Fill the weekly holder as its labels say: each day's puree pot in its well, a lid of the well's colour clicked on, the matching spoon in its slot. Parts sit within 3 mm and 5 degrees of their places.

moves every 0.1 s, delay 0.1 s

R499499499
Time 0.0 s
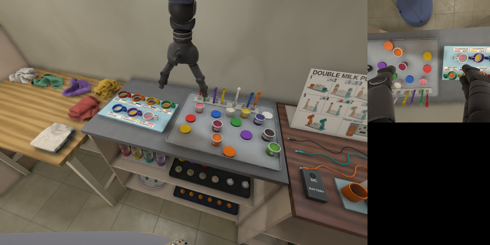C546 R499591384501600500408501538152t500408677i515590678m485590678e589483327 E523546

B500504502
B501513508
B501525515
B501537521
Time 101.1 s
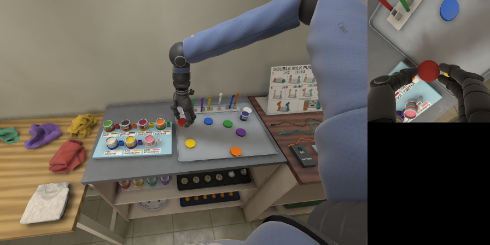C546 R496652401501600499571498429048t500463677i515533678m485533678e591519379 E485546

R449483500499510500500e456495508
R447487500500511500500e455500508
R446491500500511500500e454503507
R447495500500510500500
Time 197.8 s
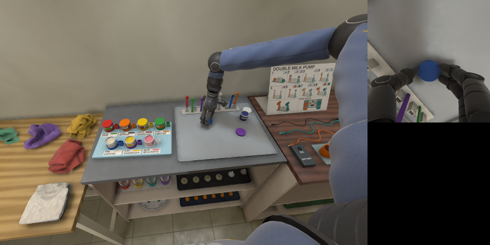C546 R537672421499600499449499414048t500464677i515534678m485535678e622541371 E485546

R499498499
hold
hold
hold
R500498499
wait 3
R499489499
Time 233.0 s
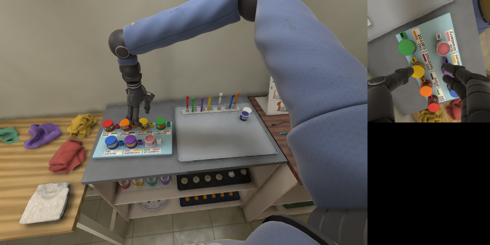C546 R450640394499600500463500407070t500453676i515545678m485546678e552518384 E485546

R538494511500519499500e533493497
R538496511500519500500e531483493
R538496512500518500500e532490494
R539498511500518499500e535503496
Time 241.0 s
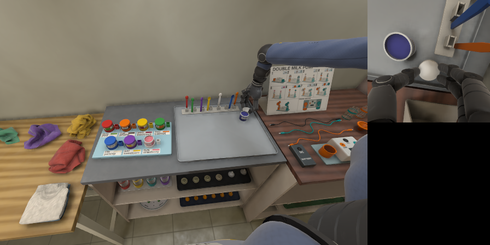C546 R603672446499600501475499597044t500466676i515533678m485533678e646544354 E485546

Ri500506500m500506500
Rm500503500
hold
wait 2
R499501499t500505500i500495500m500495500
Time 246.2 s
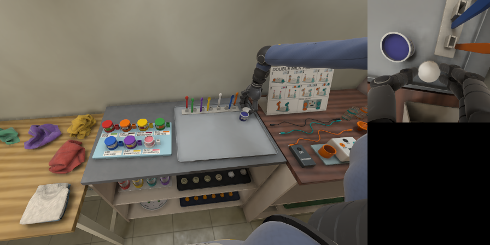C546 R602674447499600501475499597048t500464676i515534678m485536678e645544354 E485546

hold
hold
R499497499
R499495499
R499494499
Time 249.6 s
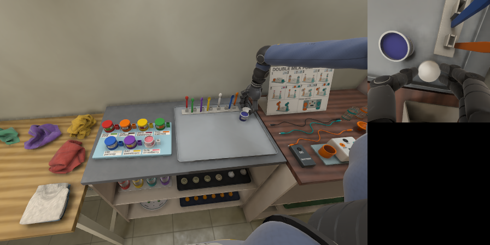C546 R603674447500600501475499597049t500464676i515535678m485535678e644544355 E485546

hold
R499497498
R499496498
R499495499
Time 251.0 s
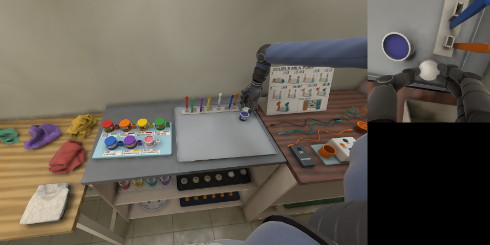C546 R602673447500600501475499597038t500469677i515528678m485529678e645544355 E485546

Rt500486500i500515500m500515500
Rt500493500i500508500m500508500
Rt500499500m500502500
hold
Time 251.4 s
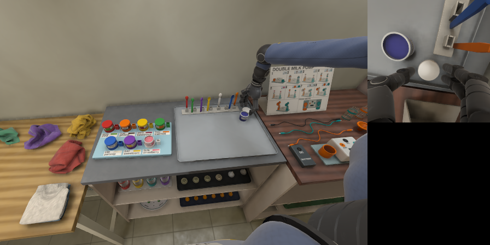C546 R602673447500600501475499597065t500455677i515542678m485543678e645544355 E485546

Rm500499500
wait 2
R499501498t500505500i500495500m500495500
R499503498
Rt500505500i500495500m500495500
R499499499t500505500i500495500m500495500
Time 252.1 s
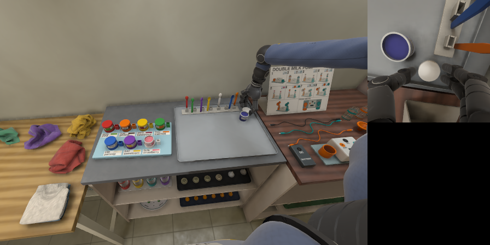C546 R602674447500600501475499597057t500459677i515539678m485539678e645544355 E485546

Rt500504499i500497499m500497499
Rt500511497i500492498m500491498
Rt500515496i500489498m500488497
Rt500513497m500489498
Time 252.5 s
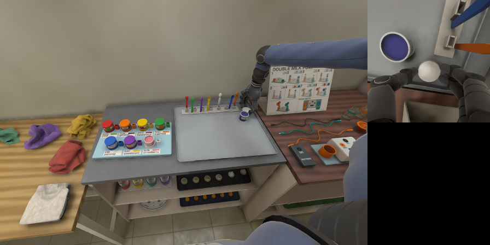C546 R602674447500600501475499597048t500464676i515534677m485535678e645544355 E485546

Rt500507499i500494499m500492499
Rt500499501i500500501m500499501
R500502498499500500500
Rt500501501i500499500m500498500
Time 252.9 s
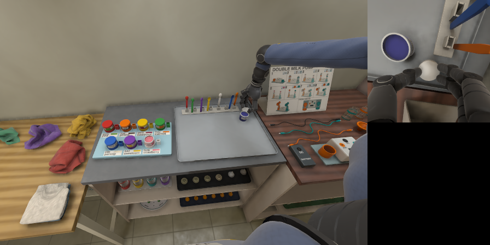C546 R602673447500600501475499597035t500472674i515529677m485530677e645544355 E485546

Rt500500501i500499500
Rt500499501m500499500
R500501498t500498501i500500501
R500500498t500497501
Ri500501500m500500501
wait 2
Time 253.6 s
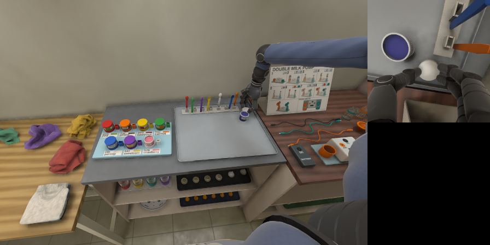C546 R602673447500600500475500597036t500471675i515530678m485530678e644544356 E485546

R500498498t500497501i500501500m500501500
R500495498t500493502i500504501m500505500
Rt500490502i500508501m500508500
R499496498t500491501i500508501m500508500
R499497498t500494500i500506500
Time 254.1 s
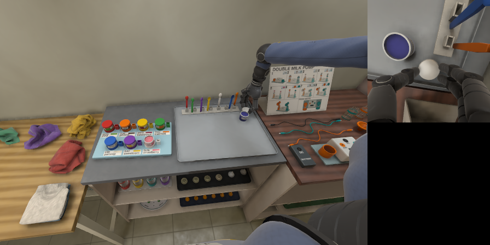C546 R602672447500600500475500597050t500463677i515536679m485535678e645544355 E485546

hold
hold
hold
hold
R499502499t500506500i500494500m500495500
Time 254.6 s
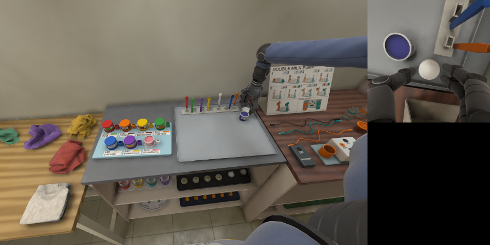C546 R602672447500600500475500597058t500459677i515540678m485539678e645544355 E485546

R499506499
R499504498t500506500i500494500m500494500
R499500498t500506500i500494500m500494500
Rt500502499i500498499m500499499
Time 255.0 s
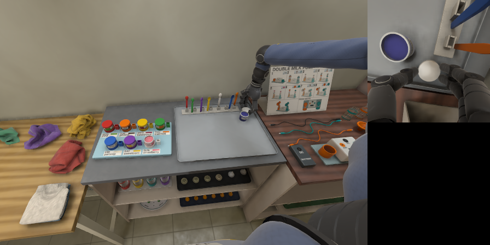C546 R602674447500600500475500597048t500464677i515535679m485535678e644545355 E485546

hold
Ri500499499m500499499
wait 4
R499498499
R499497499
R499496499
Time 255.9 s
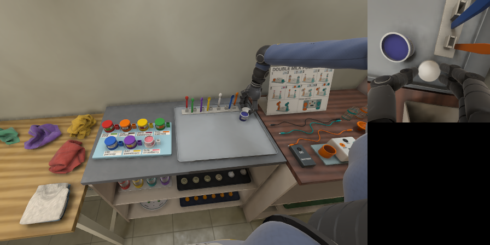C546 R602674447500600500475500597048t500464676i515535678m485535678e644545355 E485546

R499495499
R499495499
hold
hold
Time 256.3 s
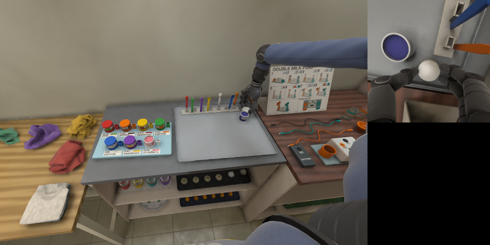C546 R602673447500600500475500597046t500465676i515534678m485534678e644544355 E485546

hold
Rt500504500i500496500m500496500
hold
Rt500504500i500496500m500496500
Rt500499500i500501500m500501500
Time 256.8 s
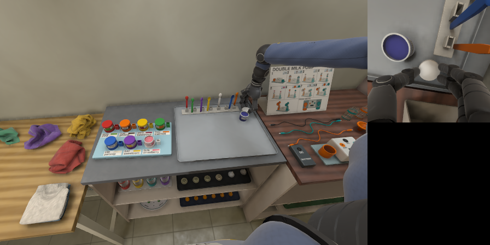C546 R602673447500600500475500597040t500468676i515531678m485531678e644544355 E485546

R500497498t500499500i500501500m500501500
R500496498
R499491499500502500500t500498500i500502500m500502500
R499485499500503500500t500489500i500511500m500511500e498495501
R499482499500503500500t500486500i500513500m500513500e498494501
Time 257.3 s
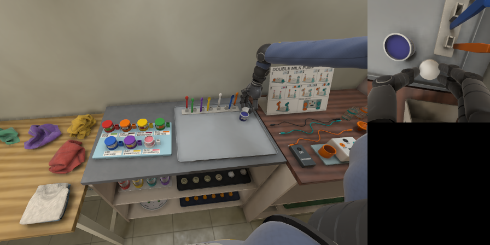C546 R602671447500600500477500597042t500467676i515532678m485532678e645544355 E485546

R499481499i500511500e498494501
R499485499
R499492498
hold
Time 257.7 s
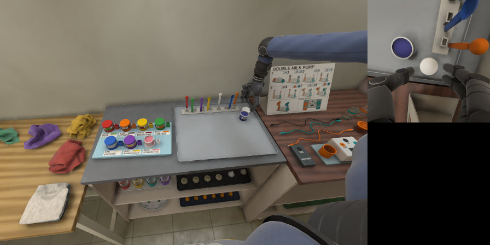C546 R602664447500600500479500598068t500454676i515545678m485544678e645540354 E485546

Rm500501500
hold
Rt500497501i500503501m500503501
Rt500488504i500513503m500514503
Rt500475504i500529503m500524503
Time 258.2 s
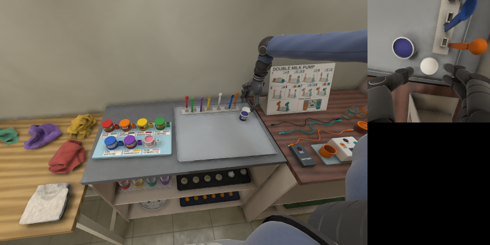C546 R602664447500600500479500598073t500451677i515547679m485547678e645540354 E485546

Rt500462500i500533500m500536500
Rt500468497i500530497m500532497
Rt500484497i500518497
Rt500491497i500510498
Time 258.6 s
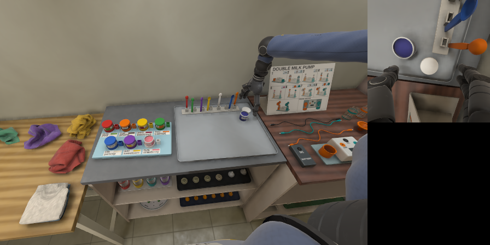C546 R602664447500600500479500598150t500412678i515584680m485585679e645540354 E485546

hold
Rt500497499
Rt500509500i500492500m500491500
Rt500513500i500488500m500488500
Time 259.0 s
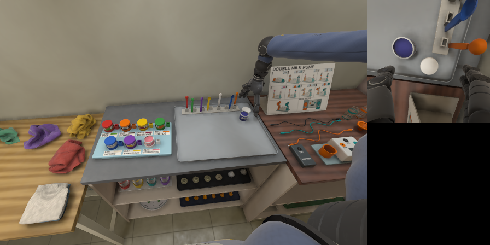C546 R602664447500600500479500598152t500407676i515591678m485589678e645540354 E485546

Rt500512500i500489500m500489500
Rt500509499i500490499m500489499
Rt500507500i500489500m500489500
Rt500506500i500489500m500489500
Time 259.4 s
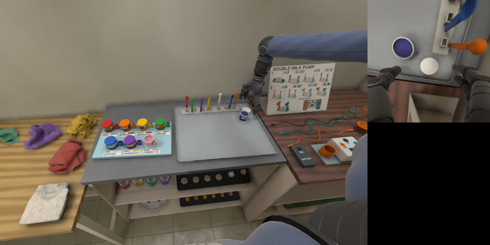C546 R602664447500600500479500598125t500424677i515573678m485571678e645540354 E485546

Rt500506500i500489500m500488500
Rt500507500i500489500m500488500
Rt500508500i500489500m500488500
Rt500508500i500489500m500488500
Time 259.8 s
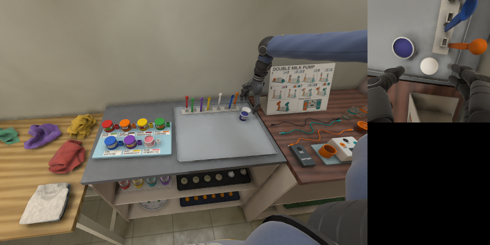C546 R602664447500600500479500598106t500431677i515561678m485559678e645540354 E485546

Rt500509500i500489500m500488498
Rt500509500i500488496m500488492
Rt500509500i500488491
Rt500509500i500495496m500495493
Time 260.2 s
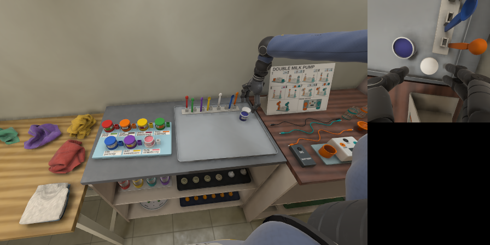C546 R602664447500600500479500598080t500442677i515546676m485543673e645540354 E485546

Rt500509499i500496493m500498496
Rt500511492
Rt500507495i500499499m500499499
Rt500503502i500497499m500497499
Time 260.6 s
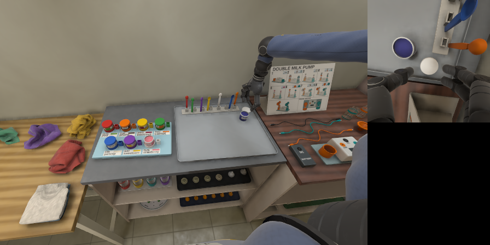C546 R602664447500600500479500598062t500455673i515540668m485539668e645540354 E485546

Rt500502496i500500499m500500499
Rt500503498i500499500m500499500
Rt500505496i500498499m500498500
Rt500501496i500501500m500501500
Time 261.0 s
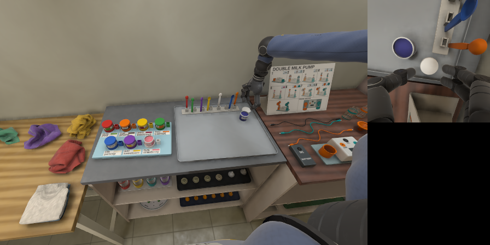C546 R602664447500600500479500598057t500459670i515539668m485538667e645540354 E485546

Rt500499497m500502500
Rt500498498
Rt500500499
hold
hold
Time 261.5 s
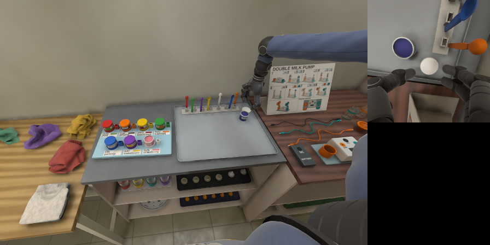C546 R602664447500600500479500598058t500459666i515539668m485539667e645540354 E485546

R500508499t500503497
R500517499t500503499i500498500m500498500
R500522499499500500500t500501498i500497496m500498497
R500521499t500500501i500499500m500499500
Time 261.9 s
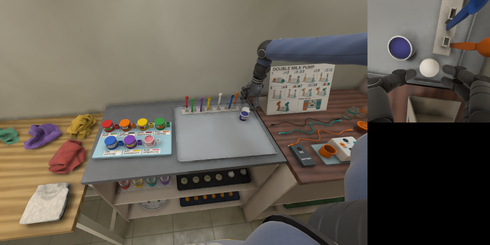C546 R602669447500600499479501598054t500462665i515539668m485539667e645542355 E485546

R499516499t500502500i500498500m500498500
R499510499t500500498i500500498m500499498
R499505498t500500499i500499499m500499499
R499503498t500501500i500498499m500498499
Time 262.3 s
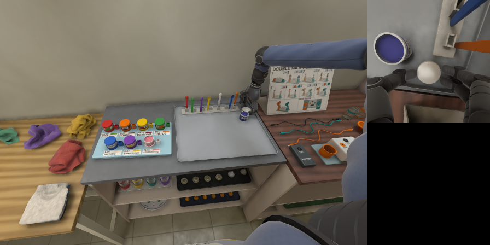C546 R602676447500600499479501598051t500462664i515536665m485536665e643546356 E485546

Rt500500499i500500499m500501499
R499499499t500501500i500500499m500500499
Rt500502499i500499499m500499499
Ri500498499m500498499
